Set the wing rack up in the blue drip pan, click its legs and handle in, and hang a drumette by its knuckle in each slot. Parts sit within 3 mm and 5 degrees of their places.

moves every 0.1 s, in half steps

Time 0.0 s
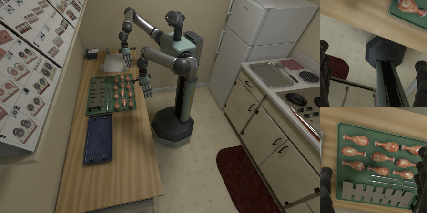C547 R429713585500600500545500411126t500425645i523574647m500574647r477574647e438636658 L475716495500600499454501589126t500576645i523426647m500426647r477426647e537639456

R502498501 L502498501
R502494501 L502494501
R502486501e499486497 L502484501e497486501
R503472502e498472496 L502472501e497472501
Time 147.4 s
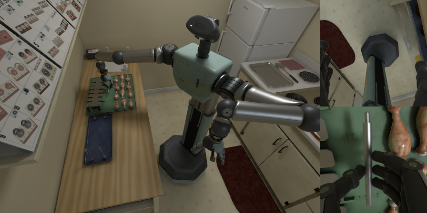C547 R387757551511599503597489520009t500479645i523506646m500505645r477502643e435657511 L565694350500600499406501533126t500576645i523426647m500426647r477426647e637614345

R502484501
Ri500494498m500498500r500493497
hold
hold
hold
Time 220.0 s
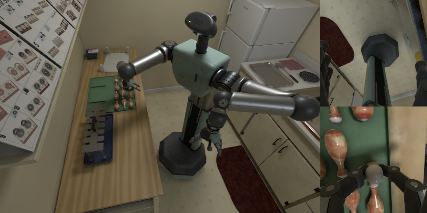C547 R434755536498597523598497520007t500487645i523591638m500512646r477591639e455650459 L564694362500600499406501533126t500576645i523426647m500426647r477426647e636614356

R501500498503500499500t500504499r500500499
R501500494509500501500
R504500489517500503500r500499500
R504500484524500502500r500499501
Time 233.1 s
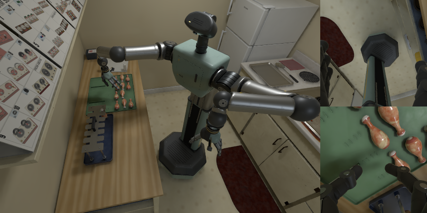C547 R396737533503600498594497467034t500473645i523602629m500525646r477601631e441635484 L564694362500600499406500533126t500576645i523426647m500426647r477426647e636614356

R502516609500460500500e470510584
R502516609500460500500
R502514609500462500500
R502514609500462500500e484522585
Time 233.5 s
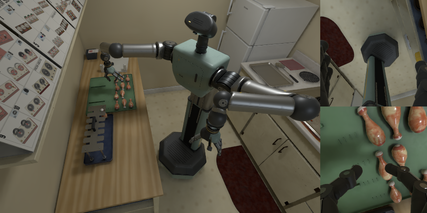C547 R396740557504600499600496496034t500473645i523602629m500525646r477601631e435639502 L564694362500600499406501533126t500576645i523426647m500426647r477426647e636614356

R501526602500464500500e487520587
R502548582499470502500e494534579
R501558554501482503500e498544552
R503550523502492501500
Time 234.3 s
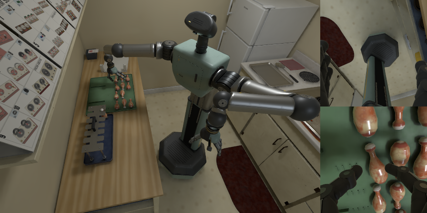C547 R396754572505600501599495515034t500473645i523602629m500525646r477601631e434649520 L564694362500600499406501533126t500576645i523426647m500426647r477426647e636614356

hold
hold
hold
R504498498
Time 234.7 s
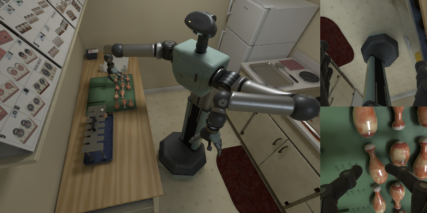C547 R396754572504600501599495515034t500473645i523602629m500525646r477601631e434649520 L564694362500600499406501533126t500576645i523426647m500426647r477426647e636614356

hold
hold
hold
R503502499499496502500t500502500m500499500r500502498
R503510499499492502500t500505500m500495500
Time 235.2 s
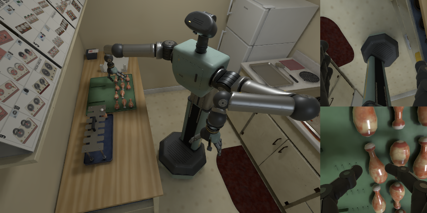C547 R396754571504600501599496516034t500474645i523602629m500525646r477601631e434650519 L564694362500600499406501533126t500576645i523426647m500426647r477426647e636614356

R503522499500484500500
R503532499502476501500t500502499m500497499r500502498
R503544499501476503500t500509497i500497503m500488496r500500499
R503554499501480503500t500502499i500499500m500498499r500502498
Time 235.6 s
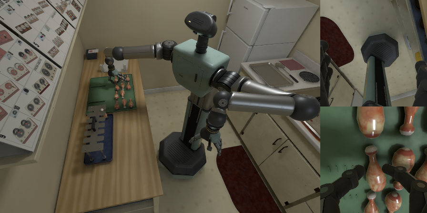C547 R396762571503600502595496531023t500478644i523602630m500519645r477600632e434656519 L564694362500600499406501533126t500576645i523426647m500426647r477426647e636614356

R502550501t500507498i500497502m500490497r500501499
R502542501t500497501i500501499m500505502
R502526501
R503512499i500507494r500504496
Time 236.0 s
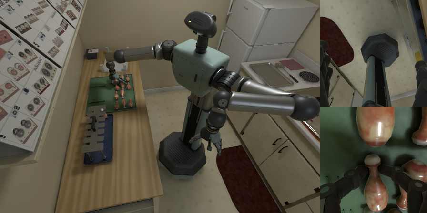C547 R396771571503600502594497535018t500482643i523599632m500517645r477598633e435662521 L564694362500600499406501533126t500576645i523426647m500426647r477426647e636614356

Rt500496502i500504496
R503506499t500496502
Rt500495503r500502498
hold
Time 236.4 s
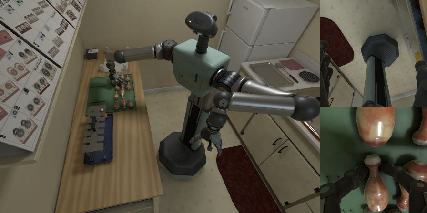C547 R396771571502600502594498535021t500482643i523603629m500520646r477598633e435662521 L564694362500600499406500533126t500576645i523426647m500426647r477426647e636614356

R503504499t500494503
R503500499t500493503r500502498
R503496499t500493503
Rt500493502
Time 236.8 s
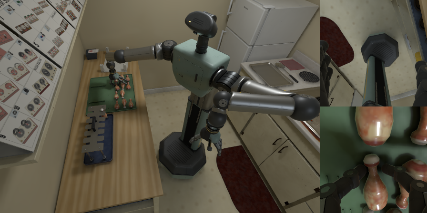C547 R396770571502600502594497535023t500479645i523603629m500520646r477596635e435662521 L564694362500600499406501533126t500576645i523426647m500426647r477426647e636614356

Rr500504497
Rt500494501
hold
Rt500501500m500499500r500505495
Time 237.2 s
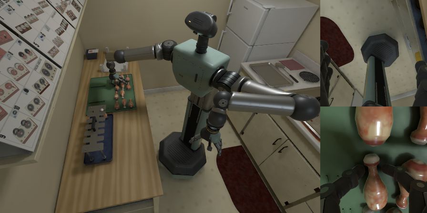C547 R396770571503600502594497535025t500477646i523603629m500520646r477599632e435662521 L564694362500600499406501533126t500576645i523426647m500426647r477426647e636614356

Rt500506500m500496501
Ri500500501m500492500
Rt500506499m500496500
Rt500507499m500495500
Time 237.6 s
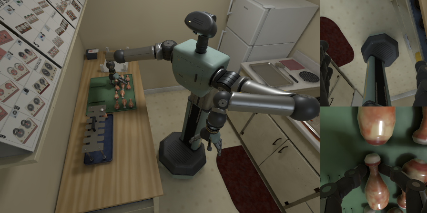C547 R396770571502600502594497535016t500481646i523603629m500515646r477598633e435661521 L564694362500600499406501533126t500576645i523426647m500426647r477426647e636614356

Rt500507499m500496500
Rt500504500m500499500
Rt500504499i500500499m500495498r500503497
R502496501i500498502m500494497r500501500
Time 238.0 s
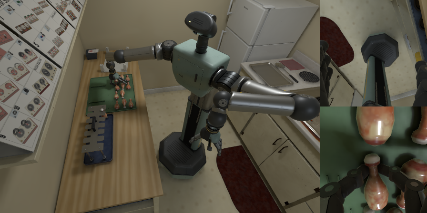C547 R396770571503600502594497535010t500485645i523600632m500512646r477598633e435661521 L564694362500600499406501533126t500576645i523426647m500426647r477426647e636614356

R503492499t500504498i500497503r500499501
R504486498i500497502m500494498r500499501
R504480498i500497502m500495499r500498502
R502474501i500497502
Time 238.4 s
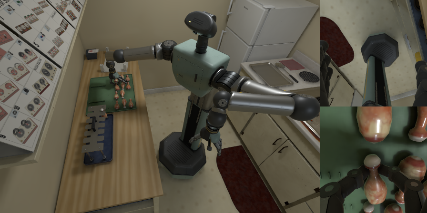C547 R396767571503600502594497535008t500486645i523595635m500512646r477597635e435660520 L564694362500600499406501533126t500576645i523426647m500426647r477426647e636614356

R499470506i500495503r500498501
R499468509
R499468509i500495503r500498501
R500468504r500496503
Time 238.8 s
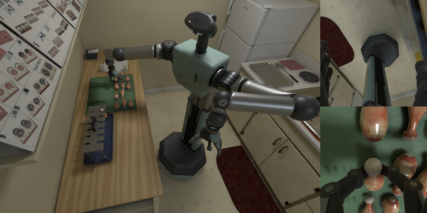C547 R396761572503600502594497535008t500486644i523590638m500512646r477594636e434656520 L564694362500600499406501533126t500576645i523426647m500426647r477426647e636614356

R503470495i500499501r500496503
R508474486500498500500
R513478473508498502500i500501500
R517482462515500506500
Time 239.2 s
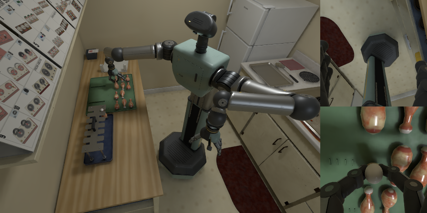C547 R397756568501600506593497535008t500486644i523591638m500511646r477591638e434653513 L564693362500600499406501533126t500576645i523426647m500426647r477426647e636614356

R521488455519500506500
R522492457521500507500
R520496465519500506500i500501499
R516498472516500504500
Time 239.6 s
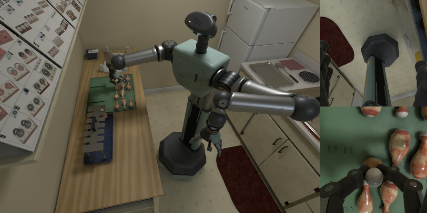C547 R400755560496598520594497535007t500486644i523591638m500511646r477591639e438654491 L564694362500600499406501533126t500576645i523426647m500426647r477426647e636614356

R510500487
R504500498i500499500
hold
R502498501500500500500
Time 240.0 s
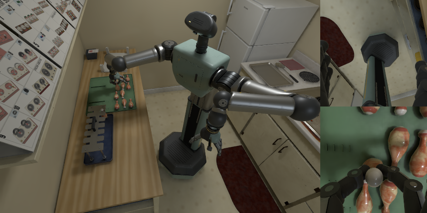C547 R401755559495598522594497535007t500486644i523590638m500511646r477591639e439654486 L564694362500600499406501533126t500576645i523426647m500426647r477426647e636614356

hold
Rt500502500m500497499
R500500500t500501500m500499500
Rt500499500m500501500
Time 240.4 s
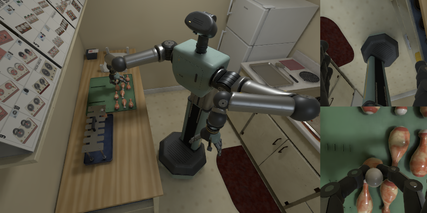C547 R401755558495597522594497535008t500486645i523590638m500511647r477591639e439654486 L564694362500600499406501533126t500576645i523426647m500426647r477426647e636614356

hold
Rt500499500m500501500
Rt500498500m500501500
Rt500497500m500503500
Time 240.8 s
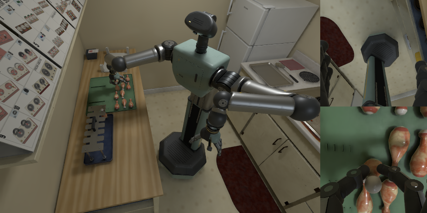C547 R401755559495597522594497535011t500484645i523590638m500513647r477591639e439654486 L564694362500600499406501533126t500576645i523426647m500426647r477426647e636614356

Rt500493500i500505497m500508500r500504497
Rt500490500i500508495m500511500r500508494
Rt500487500i500509494m500512500r500509493
Rt500487500i500507494m500512500r500508494
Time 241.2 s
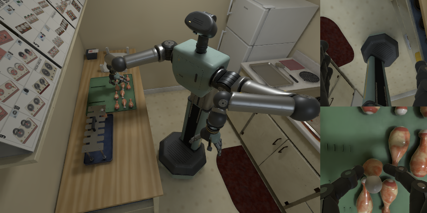C547 R401755559495597522594497535032t500474645i523599633m500524647r477598633e439654486 L564694362500600499406501533126t500576645i523426647m500426647r477426647e636614356

Rt500491500i500504496r500505496
Rt500495500i500503497r500503497
hold
Rm500501500
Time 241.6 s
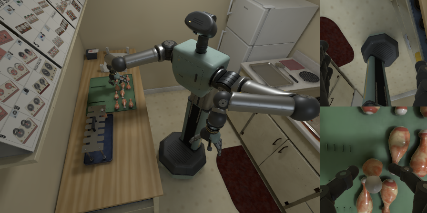C547 R401755559495597522594497535045t500468645i523602629m500530647r477602630e439654486 L564694362500600499406501533126t500576645i523426647m500426647r477426647e636614356

Rr500501499
R502500501500502500500
R503500499499514502500
R503498499496528502500
R503494499493552505500
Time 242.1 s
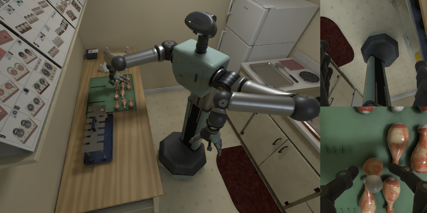C547 R401755558497598521597498525046t500467645i523602629m500531647r477603629e439653487 L564694362500600499406501533126t500576645i523426647m500426647r477426647e636614356

R503492499491574508500
R502492497489586507500e485448547
R503492495489590507500
R502488497488592509500
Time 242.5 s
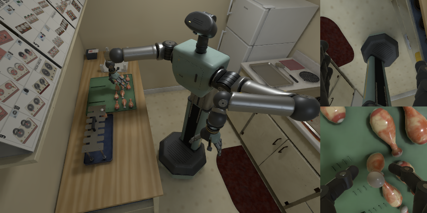C547 R401754558501599513593504464046t500467645i523602629m500531647r477603629e436643496 L564694362500600499406501533126t500576645i523426647m500426647r477426647e636614356

R503486495488590509500
R503486495489588507500
R505486496489582507500
R505488496492562507500
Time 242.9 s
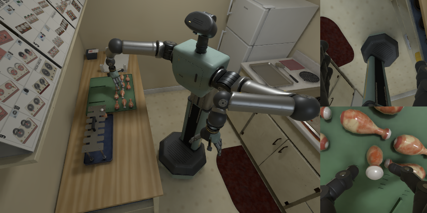C547 R402751557500600503551503414046t500467645i523602629m500531647r477603629e435633506 L564694362500600499406501533126t500576645i523426647m500426647r477426647e636614356

R503492499495540504500
R503496499497518501500
hold
hold
